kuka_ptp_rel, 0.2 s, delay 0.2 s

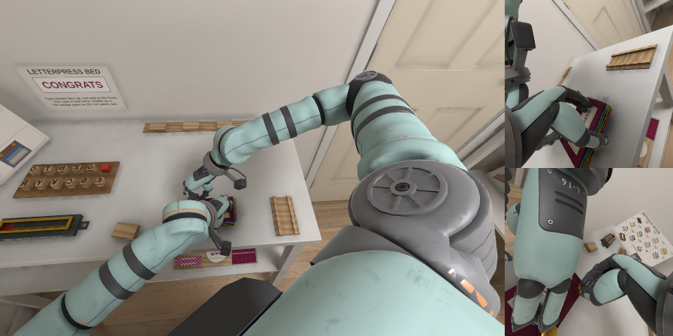R joints 57 68 -78 115 82 -36 5, 406 -165 874, 0 1 -100, 43 90 1, 2, tips 12 34 102, 17 49 104, 3 49 104. L joints 49 4 -68 97 48 -81 53, 320 -174 862, 2 -1 -100, -49 87 -2, 53, tips 13 -7 104, 18 -72 105, 4 -72 105. Torso joints 293. Base. Head -40 49. Camera 89 -51 1415, 45 -42 -79, -64 -77 5

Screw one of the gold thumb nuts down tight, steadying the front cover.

R: PTP_REL {A1 -0.29, A2 -2.01, A3 2.10, A4 -5.30, A5 20.19, A6 -6.05, A7 -26.69}
R: GRIP(19.5)
R: SET_thumb({thumb_x 0.0, thumb_y -10.3, thumb_z 1.9})
R: SET_index({index_x 0.0, index_y 7.5, index_z 1.4})
R: SET_middle({middle_x -0.2, middle_y 5.3, middle_z 1.0})
L: PTP_REL {A1 0.01, A2 -0.06, A3 -0.03, A4 -0.22, A5 -0.01, A6 0.17, A7 -0.12}
L: GRIP(54.6)
